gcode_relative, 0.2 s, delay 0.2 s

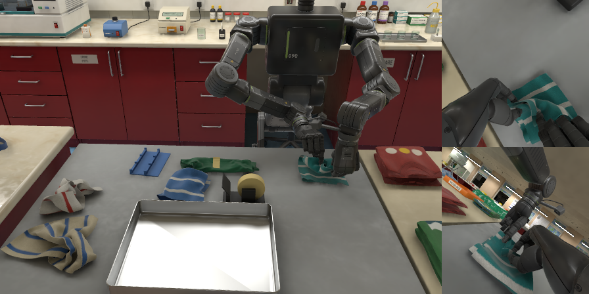R 497 18 836, 62 17 -77, 74 19 64, 0, tips 16 39 123, 17 54 124, 7 44 64, -10 42 57, -21 41 52. L 546 58 832, -62 0 -79, -79 0 62, 0, tips 16 -39 124, 17 -53 124, 7 -45 62, -10 -43 56, -22 -42 51. Base. Camera 1579 -262 1520, -86 -4 -51, -5 100 0

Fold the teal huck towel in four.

T1 G91 G1 X1.2 Y-2.0 Z4.1 A0.3 B1.4 C0.0 S0.0
